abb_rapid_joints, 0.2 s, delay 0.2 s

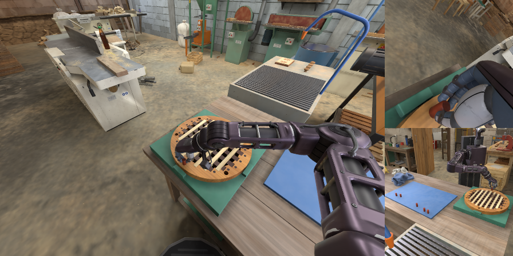R joints 83 36 -95 120 68 -47 21, 415 35 91, 2 5 -100, 35 93 5, 9, tips 12 28 104, 20 49 106, 5 49 105, -8 36 47, -19 35 43. Torso joints 592. Base. Camera 133 0 537, 71 1 -70, 2 -100 0
MoveAbsJ [83.5,36.5,-94.8,120.1,67.6,-46.9,20.7], vmax, fine, tool0;
g_MoveTo 8.5;
Set_thumb [12.1,28.0,104.3];
Set_index [19.8,49.5,105.5];
Set_middle [5.3,48.8,105.2];
Set_ring [-8.2,35.9,46.6];
Set_little [-18.6,35.1,42.9];
Set_torso [592.2];
Set_base [0.0,0.0,0.0];

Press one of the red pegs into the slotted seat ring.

MoveAbsJ [82.8,36.4,-95.1,119.7,66.8,-46.5,20.6], vmax, fine, tool0;
g_MoveTo 0.0;
Set_thumb [14.0,42.2,99.7];
Set_index [18.6,41.6,102.9];
Set_middle [4.7,42.4,102.2];
Set_ring [-8.3,35.5,46.7];
Set_little [-18.3,35.2,43.1];
Set_base [-0.2,-0.1,0.0];
